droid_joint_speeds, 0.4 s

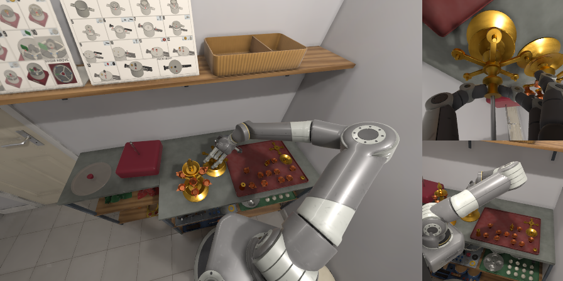R joints 33 62 68 116 -59 35 -130, 503 314 179, -3 55 -84, -100 2 5, 17, tips 0 -22 157, 30 95 175, 0 19 161, -30 94 177. Torso joints 843. Base. Head 18 50. Camera 13 180 907, 61 19 -77, 30 -95 0

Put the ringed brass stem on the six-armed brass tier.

[0.01, 0.00, 0.01, 0.00, 0.01, 0.01, -0.01, 0.74, 0.000, -0.036, 0.007, 0.000, 0.029, -0.015, 0.000, 0.034, 0.000, 0.000, 0.030, -0.016, 0.000, 0.000, 0.000, 0.000, 0.00, 0.00]
